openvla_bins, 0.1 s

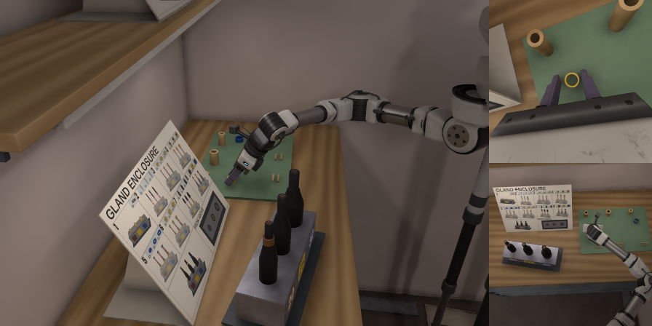R -41 45 1308, -54 66 52, 24 -47 85, 39. Base. Camera 708, -1 -87 -49

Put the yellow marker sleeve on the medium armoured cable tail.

128 128 128 128 128 128 0 128 128 128
